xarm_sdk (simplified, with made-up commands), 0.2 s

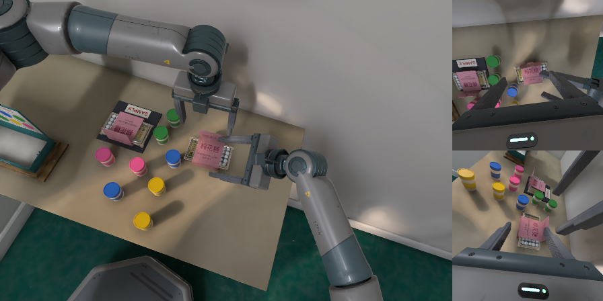R 618 -21 873, -9 77 -64, 91 32 25, 90. L 655 48 936, 1 0 -100, 32 -95 0, 117. Base. Camera 356 -167 1566, 38 18 -91, 54 -84 6
right.set_servo_cartesian([617.8, -20.9, 873.2, 158.3, -46.7, 125.5])
right.set_gripper_position(596)
left.set_servo_cartesian([655.0, 47.7, 935.7, 179.9, -0.4, 18.6])
left.set_gripper_position(776)
base.move(0.0, 0.0, 0.0)

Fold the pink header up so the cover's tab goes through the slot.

right.set_servo_cartesian([622.1, -53.6, 911.5, 158.5, -46.9, 125.6])
left.set_servo_cartesian([636.1, 57.9, 961.0, 180.3, 0.2, 18.6])
left.set_gripper_position(850)
base.move(-0.2, 0.0, 0.0)
